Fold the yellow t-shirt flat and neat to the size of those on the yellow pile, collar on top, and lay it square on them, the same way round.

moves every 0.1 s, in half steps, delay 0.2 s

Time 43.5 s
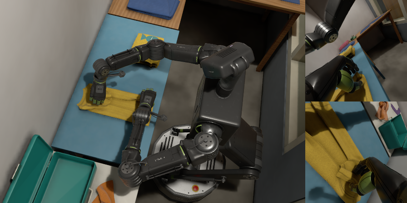C562 R453852441480591536500537407035t515522624i521572625m504572626r488572622l472574609e524805484 L521856438509593536479537410031t515476625i521430626m504430625r488429622l472428609e497802327

R504498502497498499500 L505498504497500502500
R507498507489496502500 L507496510489500505500
R509498511483496504500 L507494515482500505500
R509496513481496503500 L505494516480500506500
R509496511479496501500 L504494514480500506500
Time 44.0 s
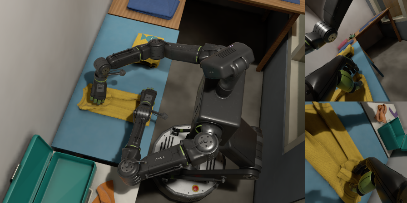C562 R454852442479593531501532405035t515522624i521572625m504572625r488572622l472574609e525806485 L522856439507595531478532408031t515476625i521430626m504430625r488429622l472428609e497803329

R508498509479496501500 L505496511479500504500
R507498507481494503500 L505496511477500505500
R510498508481494503500 L504496509477500505500e488466548
R510498508479494501500 L504496507477500505500
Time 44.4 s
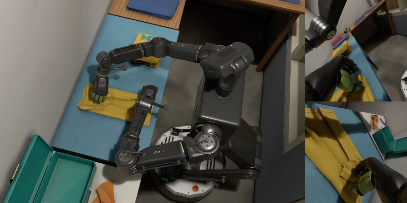C562 R455852443477596516504517402035t515522624i521572625m504572625r488572622l472574609e529810491 L522856441504599515477516404031t515476625i521430626m504430625r488429622l472428609e494799338

R509500506479494501500 L504498507478500507500
R508500505479496501500 L503498505478500507500
R508500502479496501500 L502498503477498505500
R507500503482496502500 L503498501482500505500
